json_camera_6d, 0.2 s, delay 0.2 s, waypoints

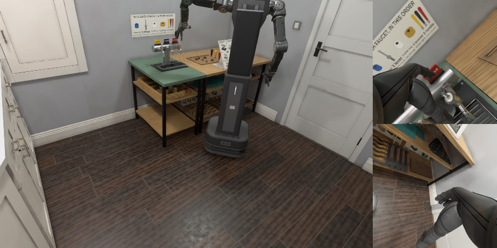R 801 -392 2131, 11 89 44, 11 -46 88, 81, tips 13 -10 103, 18 89 104, 3 90 105, -10 90 102, -24 88 86. L -74 -875 2222, -6 81 58, 51 53 -68, 81, tips 13 10 103, 20 -89 104, 5 -90 105, -9 -34 55, -18 -33 50. Base. Camera 1515, 5 -84 -55
{"right": {"position": [0.801, -0.392, 2.131], "rotation": [-0.988, 0.053, 0.145, 0.105, -0.455, 0.884], "gripper": 0.081, "thumb": [0.013, -0.010, 0.103], "index": [0.018, 0.089, 0.104], "middle": [0.003, 0.090, 0.105], "ring": [-0.010, 0.090, 0.102], "little": [-0.024, 0.088, 0.086]}, "left": {"position": [-0.074, -0.875, 2.222], "rotation": [0.857, -0.255, 0.448, 0.511, 0.527, -0.679], "gripper": 0.081, "thumb": [0.013, 0.010, 0.103], "index": [0.020, -0.089, 0.104], "middle": [0.005, -0.090, 0.105], "ring": [-0.009, -0.034, 0.055], "little": [-0.018, -0.033, 0.050]}, "base": [0.000, 0.000, 0.000]}

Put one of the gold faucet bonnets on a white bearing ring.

{"right": {"position": [0.801, -0.392, 2.131], "rotation": [-0.986, 0.064, 0.151, 0.106, -0.454, 0.885], "gripper": 0.081, "thumb": [0.013, -0.010, 0.103], "index": [0.018, 0.089, 0.104], "middle": [0.003, 0.090, 0.105], "ring": [-0.011, 0.090, 0.102], "little": [-0.024, 0.088, 0.086]}, "left": {"position": [-0.058, -0.882, 2.224], "rotation": [0.929, -0.157, 0.335, 0.361, 0.584, -0.727], "gripper": 0.057, "thumb": [0.013, -0.008, 0.105], "index": [0.020, -0.075, 0.105], "middle": [0.005, -0.075, 0.105], "ring": [-0.009, -0.034, 0.054], "little": [-0.018, -0.033, 0.050]}, "base": [-0.001, 0.000, 0.000]}
